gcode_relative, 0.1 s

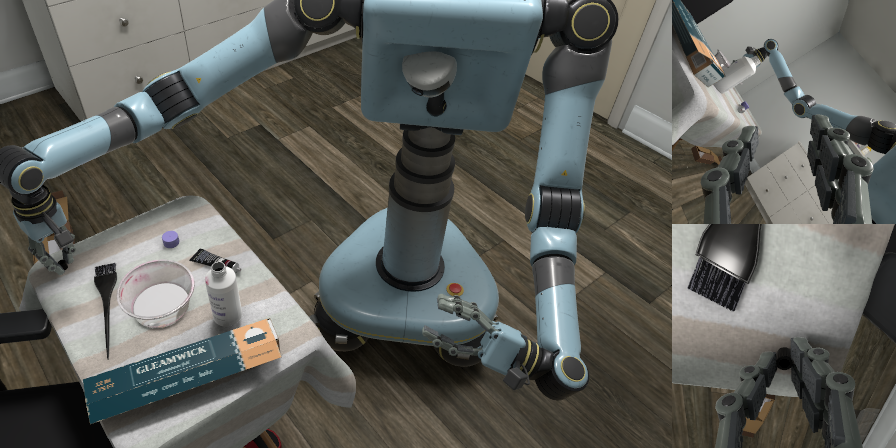R 465 -689 681, 0 0 -100, 83 -56 1, 13. L 537 23 744, -17 -94 28, -49 33 81, 45. Camera 1141 -66 1553, -70 -9 -71, -14 99 1

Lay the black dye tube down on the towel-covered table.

T1 G91 G1 X0.0 Y0.0 Z0.0 A0.0 B0.0 C0.0 S8.8
